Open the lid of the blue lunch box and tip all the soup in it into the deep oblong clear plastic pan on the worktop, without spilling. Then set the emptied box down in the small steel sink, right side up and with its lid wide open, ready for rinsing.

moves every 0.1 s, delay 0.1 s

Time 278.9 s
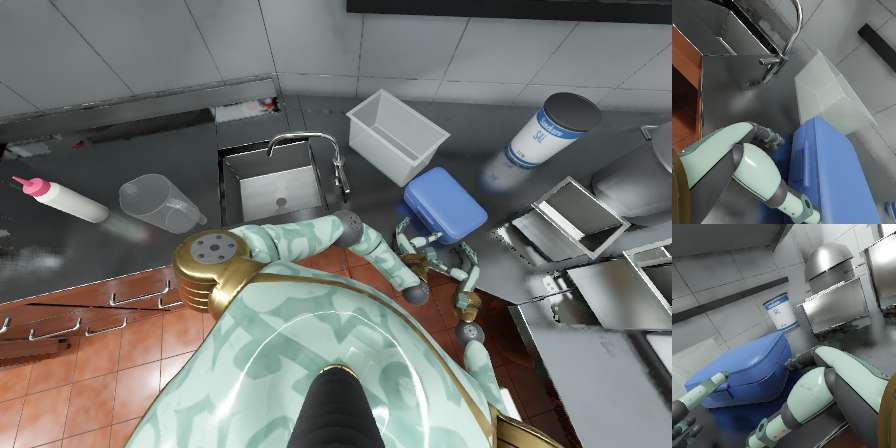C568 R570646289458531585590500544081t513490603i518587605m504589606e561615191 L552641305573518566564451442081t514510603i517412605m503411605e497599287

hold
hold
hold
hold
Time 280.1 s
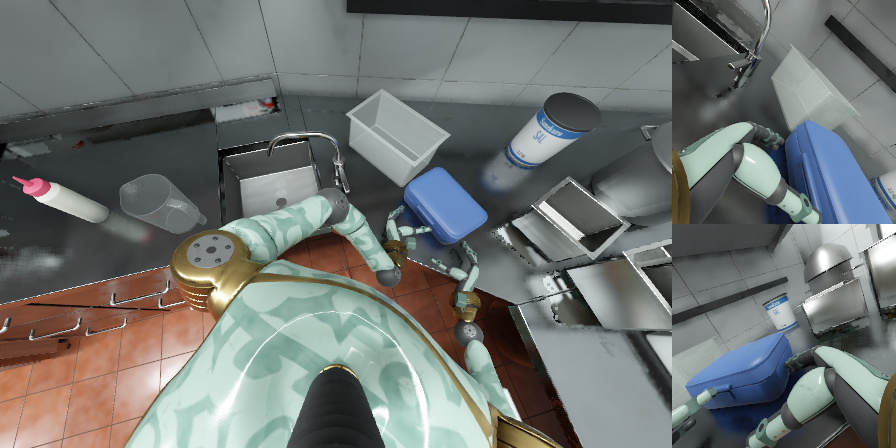C568 R570646289459531586590500543081t513490603i518589604m504590605e564613191 L547642313586519548551466421081t513510603i517412604m503410606e489595298

L489502520509514508500
R498499499 L490501521509514507500
R497499499 L493501519508514507500
R497498499500501500500 L497501517507514507500
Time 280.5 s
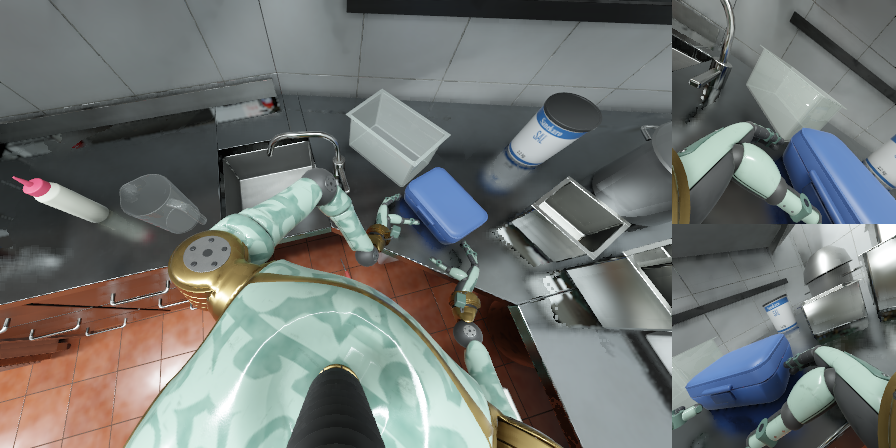C568 R570645289460531586590500543081t513490603i518589604m504590605e564613190 L543643321592524531535482408081t513510603i517412604m503410606e483590305

L502501515506511506500
R499499499 L507501513505508504500
R498499499 L512501509
L513502505
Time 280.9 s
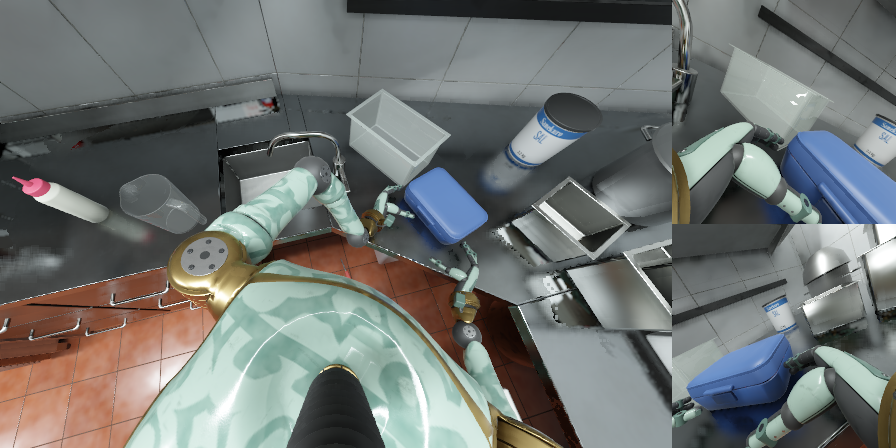C568 R569645288460531586591500542081t513490603i518589604m504590605e564613190 L545644327594530517520493402081t513510603i517412604m503410606e482586308

R496499503500501500500 L509501499500500500500
R494499507 L505500494
R495499505500500500500e497504506 L501500492500498500500
R497500501e497503502 L498500490500496500500i501503501
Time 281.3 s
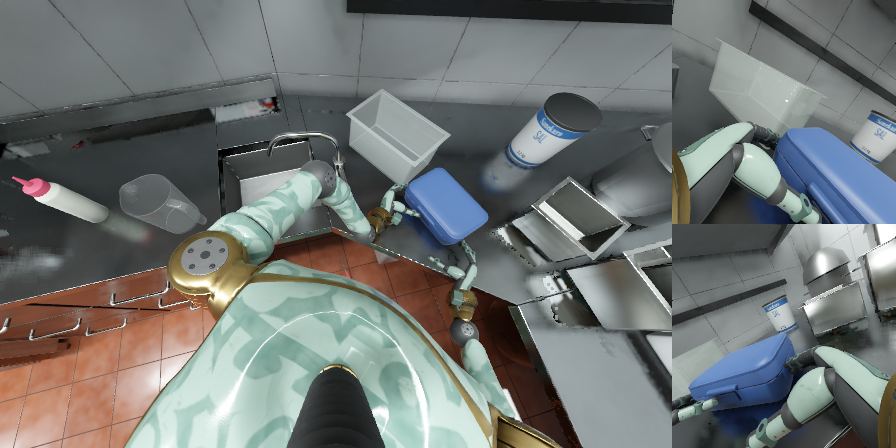C568 R568644290461531587591500541081t513490603i518590604m504590605e565613191 L549644328594531516519494402081t513510603i517408603m503410606e484587306

R499500497 L496500485500494500500i501505502
R501500495 L495499481500492500500i501507503m501501500
R501500493i501496501 L494499477500490499500i500508503m501502500
R502500492i501496502 L494499475500488499500i500510504
